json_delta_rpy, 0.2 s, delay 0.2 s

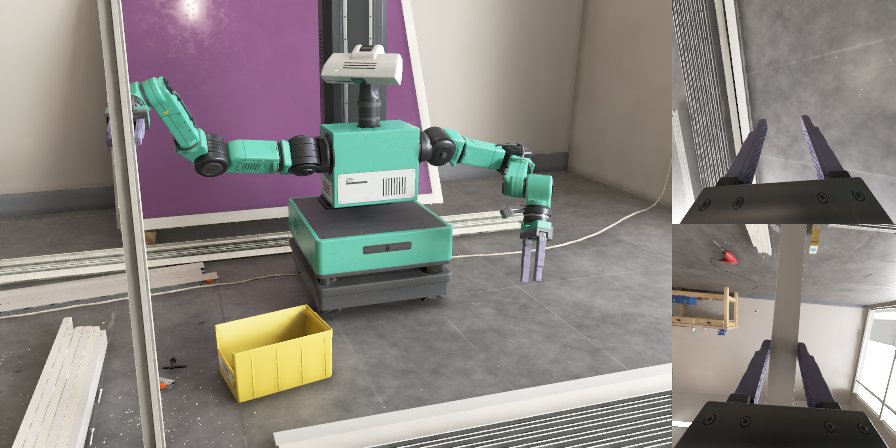R 500 -620 587, 98 -2 -20, 2 100 0, 38. L 457 295 178, 39 -26 -88, -91 0 -41, 50. Camera 1699 -517 791, -92 23 -31, 25 97 -2

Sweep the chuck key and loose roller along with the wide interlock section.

{"right": {"position": {"x": -13.8, "y": 1.9, "z": 2.3}, "rotation": {"roll": -0.1, "pitch": 1.3, "yaw": -1.4}, "grip": 0.37}}
